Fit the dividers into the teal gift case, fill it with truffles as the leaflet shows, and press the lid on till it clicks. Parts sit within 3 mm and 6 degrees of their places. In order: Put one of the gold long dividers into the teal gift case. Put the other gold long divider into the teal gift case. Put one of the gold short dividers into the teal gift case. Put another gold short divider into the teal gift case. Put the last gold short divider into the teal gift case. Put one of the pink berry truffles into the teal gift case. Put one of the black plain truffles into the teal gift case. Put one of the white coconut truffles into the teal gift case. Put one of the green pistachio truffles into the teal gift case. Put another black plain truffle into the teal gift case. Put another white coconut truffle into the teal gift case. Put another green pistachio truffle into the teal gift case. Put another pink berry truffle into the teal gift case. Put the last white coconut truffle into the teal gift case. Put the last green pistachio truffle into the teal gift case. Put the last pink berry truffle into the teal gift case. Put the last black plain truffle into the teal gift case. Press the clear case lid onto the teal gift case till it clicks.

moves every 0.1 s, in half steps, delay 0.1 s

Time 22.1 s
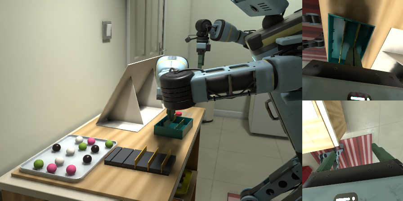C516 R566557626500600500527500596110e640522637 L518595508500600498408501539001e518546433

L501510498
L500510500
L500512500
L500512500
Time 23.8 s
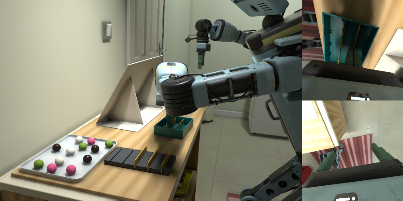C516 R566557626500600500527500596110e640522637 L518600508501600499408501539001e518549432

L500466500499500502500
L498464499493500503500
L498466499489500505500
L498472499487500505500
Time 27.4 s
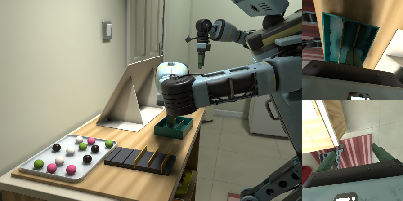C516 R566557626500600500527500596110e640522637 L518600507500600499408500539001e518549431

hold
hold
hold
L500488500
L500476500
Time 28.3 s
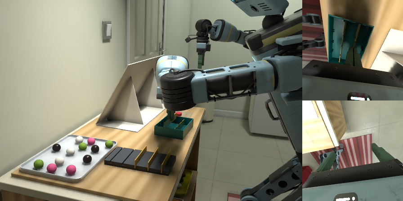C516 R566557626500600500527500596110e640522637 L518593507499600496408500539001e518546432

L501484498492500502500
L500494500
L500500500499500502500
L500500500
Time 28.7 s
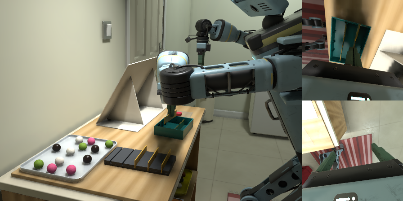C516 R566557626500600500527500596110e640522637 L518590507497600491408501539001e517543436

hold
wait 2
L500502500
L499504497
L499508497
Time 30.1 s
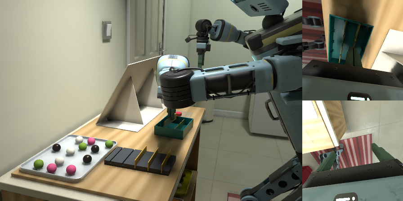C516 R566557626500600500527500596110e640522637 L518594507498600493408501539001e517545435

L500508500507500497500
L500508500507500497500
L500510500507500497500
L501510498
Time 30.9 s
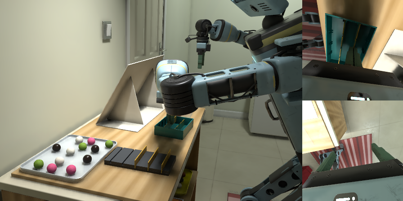C516 R566557626500600500527500596110e640522637 L518598507500600499408501539001e518549431

L500512500
L500512500
L500510500
L500510500
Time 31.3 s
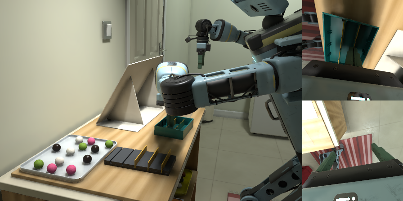C516 R566557626500600500527500596110e640522637 L518600507500600499408501539001e518549431

L500500500
hold
hold
hold
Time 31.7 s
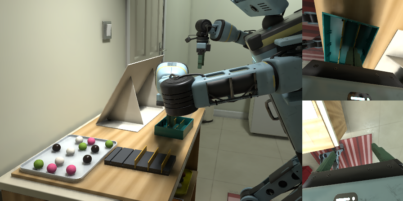C516 R566557626500600500527500596110e640522637 L518600507500600499408501539001e518549431

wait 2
L500488500
L500476500
L500468500497500501500
L498464499493500503500
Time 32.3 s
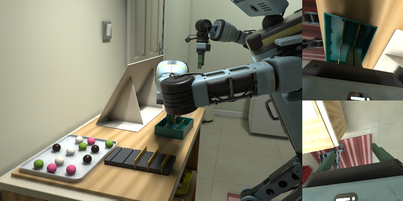C516 R566557626500600500527500596110e640522637 L518598507500600499408501539001e518548431

L498466499489500505500
L499472497489500505500
L501484498493500503500
hold
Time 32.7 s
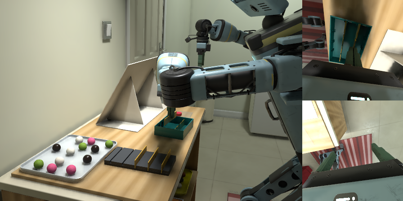C516 R566557626500600500527500596110e640522637 L518591507498600493408501539001e517544434

hold
hold
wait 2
L498500499506500499500
L498502499
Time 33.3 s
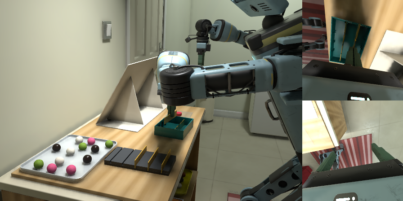C516 R566557626500600500527500596110e640522637 L518590507497600492408501539001e517543435

L498506499503500499500
L499508502
L501506503
L502506504501500498500
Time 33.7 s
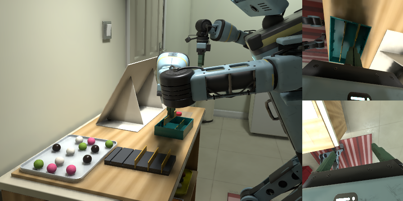C516 R566557626500600500527500596110e640522637 L518591507498600494408500539001e517544433

L502506504504500498500
L502506501
L500508500506500499500
L500510500507500497500
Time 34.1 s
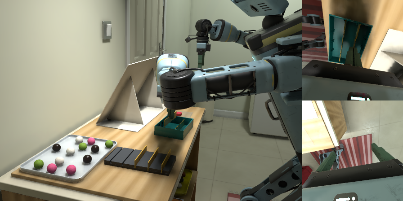C516 R566557626500600500527500596110e640522637 L518592507499600496408500539001e517545433

L499510497
L499510497503500499500
L500512500
L500512500
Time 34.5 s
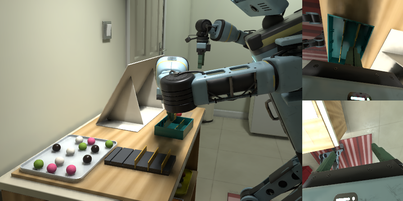C516 R566557626500600500527500596110e640522637 L518594507500600500408500539001e518547431

L500510500
L500510500
L500512500
L500512500
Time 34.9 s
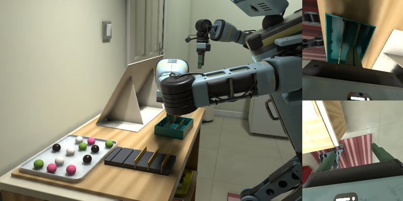C516 R566557626500600500527500596110e640522637 L518597507500600500408500539001e518549431

L500510500
L500510500e499498497
L500512500
L500512500
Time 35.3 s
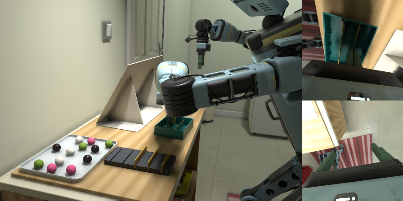C516 R566557626500600500527500596110e640522637 L518599507500600500408500539001e518549430

L500512500
L500500500
hold
hold
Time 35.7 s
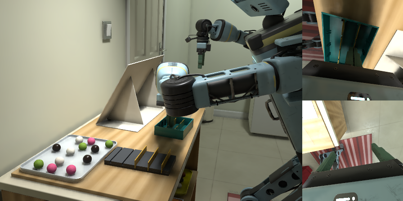C516 R566557626500600500527500596110e640522637 L518600507500600500408500539001e518549430

hold
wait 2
L500500500500500500515
hold
hold
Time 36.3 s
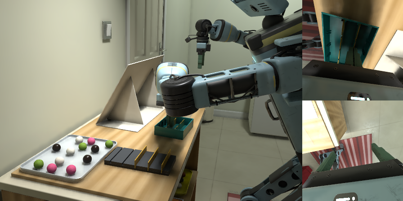C516 R566557626500600500527500596110e640522637 L518600507500600500408500539005e518549430

hold
L500498500
L500482500
L499464497
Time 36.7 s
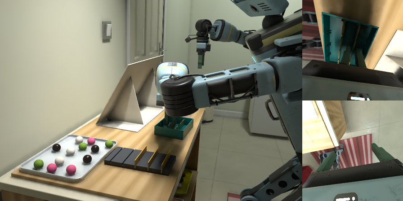C516 R566557626500600500527500596110e640522637 L518600507500600500408500539016e518549430

L497442491500498500500
L495432479
L487448448500496500500
L481476417e506482420
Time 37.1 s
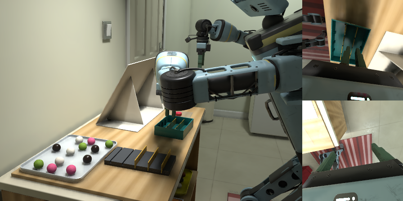C516 R566557626500600500527500596110e640522637 L517587504500600500407499538016e517544429

L477494398499496497500
L473498393500496500500
L475500391500496500500
L476500389498496499500
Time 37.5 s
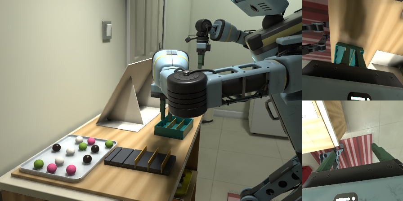C516 R566557626500600500527500596110e640522637 L512586481499600501406499535016e520542408

L476500389498496499500e543484404
L474500388500496500500
L473500390500494500500
L473502393
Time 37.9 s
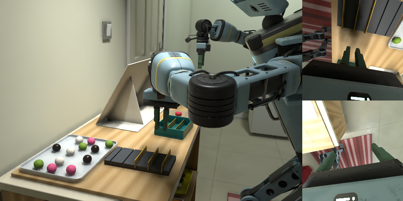C516 R566557626500600500527500596110e640522637 L506586457500600501405500532016e530540387

L476512399498496499500
L481524414
L487534448499498502500
L496534478
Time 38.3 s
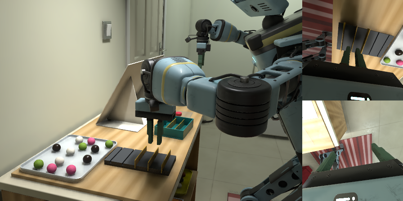C516 R566557626500600500527500596110e640522637 L502589437500600500404500529016e542539373

L499522494
hold
hold
L500500500
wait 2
L500512500
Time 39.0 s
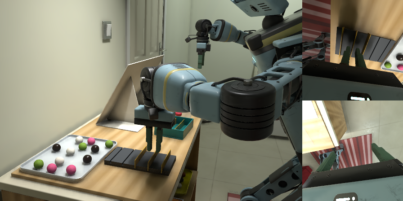C516 R566557626500600500527500596110e640522637 L501593435500600500404500529016e543540371

L500522500
L500528500
L500526500
L500516500
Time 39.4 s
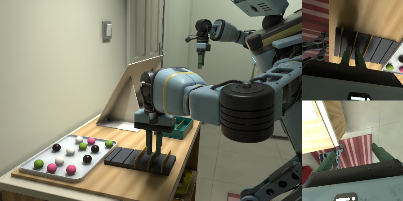C516 R566557626500600500527500596110e640522637 L501597435500600500404500529016e543541371

L500506500500498500484
hold
hold
hold
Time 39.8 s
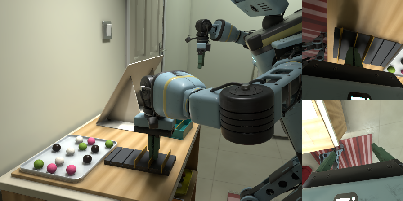C516 R566557626500600500527500596110e640522637 L501599435500600500404500528001e544542371

L500498500
L500484500
L500464500500504500500e497482501
L502440508500516500500e492478504
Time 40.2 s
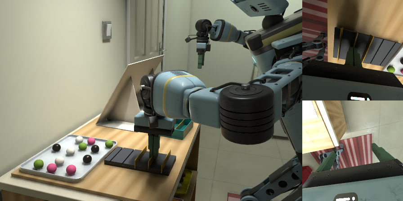C516 R566557626500600500527500596110e640522637 L501598435500600500404500528001e544541371

L505428521500528500500e485480512
L515444549499542502500e472486524
L523468576499550502500
L528488594499556502500
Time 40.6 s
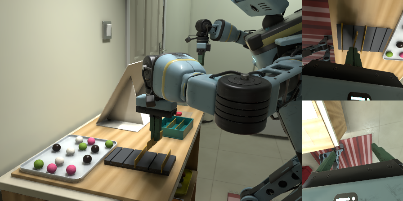C516 R566557626500600500527500596110e640522637 L503585441499600500412499547001e540537374

L530496602498558503500
L532500603498560503500
L533500604501560503500
L533500604501560503500e456502586
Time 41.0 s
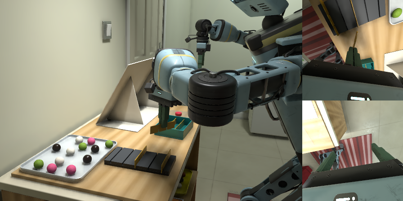C516 R566557626500600500527500596110e640522637 L509583462497600499440499580001e529539389

L533500604499560502500e459498593
L532500603499558502500e465500595
L532502603501558503500e473502597
L533498604501560503500e479498599
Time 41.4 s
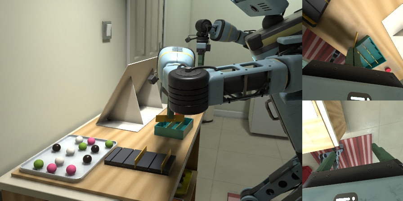C516 R566557626500600500527500596110e640522637 L516583485495600500482499598001e520540409

L533500602501558503500e486498599
L529508592501554503500e493502589
L523518576501544503500e498506571
L515528546501528503500
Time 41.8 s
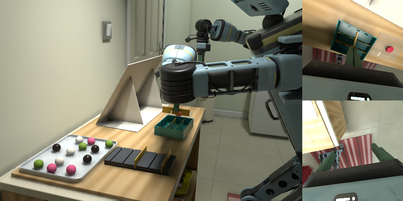C516 R566557626500600500527500596110e640522637 L523584507494600502525499597001e517540430

L505532521500514500500
L502522504
hold
hold
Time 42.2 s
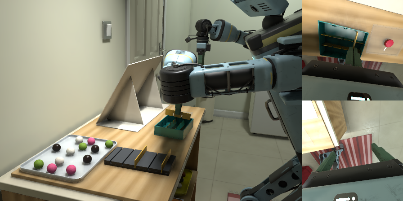C516 R566557626500600500527500596110e640522637 L525590513494600503539500592001e517542437

L500500500
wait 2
L500502500
L500508500
L502510501
L502508501
